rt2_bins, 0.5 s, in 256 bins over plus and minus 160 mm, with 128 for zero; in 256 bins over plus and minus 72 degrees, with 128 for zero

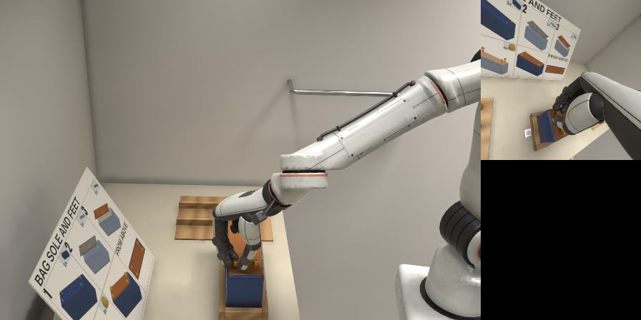R 564 103 141, 0 -1 -100, 86 -50 1, 10, tips 22 49 176, 34 78 178, 9 81 178, -14 57 93, -30 55 85. Base. Camera 431 1059 862, 12 -89 -45, -99 -16 4

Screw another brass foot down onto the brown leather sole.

0 130 129 127 129 127 44 255 129 135 125 127 123 127 127 123 126 128 128 122 129 129 123 128 128 128
